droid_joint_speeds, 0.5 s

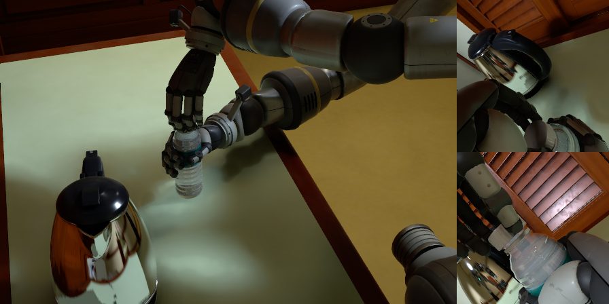R joints 33 28 -24 86 135 -18 -17, 682 -115 92, 28 96 0, 96 -28 11, 4, tips 14 33 99, 17 50 101, 4 48 101, -10 57 102, -22 58 92. L joints 101 -20 -88 45 48 -102 108, 672 -150 154, -1 1 -100, -69 -72 0, 26, tips 12 -21 105, 18 -60 106, 3 -59 106, -10 -52 102, -23 -54 92. Torso joints 203. Camera 864 896 818, -20 -80 -57, -96 26 -3

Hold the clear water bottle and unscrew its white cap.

[0.00, 0.00, 0.00, 0.00, 0.00, 0.00, 0.00, 0.99, 0.000, 0.000, 0.000, 0.000, 0.000, 0.000, 0.000, 0.000, 0.000, 0.000, 0.000, 0.000, 0.000, 0.000, 0.000, 0.00, -0.09, 0.03, -0.18, 0.00, -0.04, 0.07, 0.64, -0.005, 0.027, 0.006, 0.002, -0.017, 0.003, -0.001, -0.013, 0.004, 0.000, -0.002, 0.000, 0.000, -0.002, 0.000, 0.000]
